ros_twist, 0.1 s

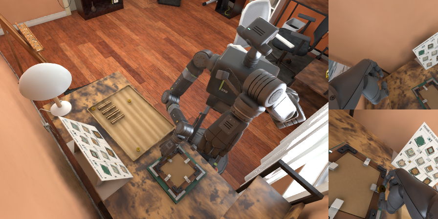R 455 -129 58, 0 1 -100, 94 -33 0, 10, tips 16 29 107, 19 64 109, 7 44 64, -10 42 56, -22 41 51. L 580 35 621, 0 0 -100, -97 25 0, 6, tips 17 -32 106, 18 -62 108, 6 -43 74, -10 -41 66, -22 -39 59. Base. Camera 893 36 1145, -52 -27 -81, -56 82 8

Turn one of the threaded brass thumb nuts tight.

right_twist: {linear: {x: 0.013, y: 0.003, z: -0.003}, angular: {x: 0.00, y: -0.06, z: 1.94}}
right_gripper: {position: 0.013}
right_thumb: {thumb_x: 0.000, thumb_y: -0.020, thumb_z: -0.002}
right_index: {index_x: -0.003, index_y: 0.015, index_z: -0.002}
right_middle: {middle_x: 0.000, middle_y: 0.000, middle_z: 0.000}
right_ring: {ring_x: 0.000, ring_y: 0.000, ring_z: 0.000}
right_little: {little_x: 0.000, little_y: 0.000, little_z: 0.000}
left_twist: {linear: {x: 0.004, y: -0.001, z: -0.002}, angular: {x: 0.00, y: 0.00, z: 0.00}}
left_gripper: {position: 0.006}
left_thumb: {thumb_x: 0.000, thumb_y: 0.000, thumb_z: 0.000}
left_index: {index_x: 0.000, index_y: 0.000, index_z: 0.000}
left_middle: {middle_x: 0.000, middle_y: 0.000, middle_z: 0.000}
left_ring: {ring_x: 0.000, ring_y: 0.000, ring_z: 0.000}
left_little: {little_x: 0.000, little_y: 0.000, little_z: 0.000}
cmd_vel: {linear: {x: 0.000, y: 0.000}, angular: {z: 0.00}}
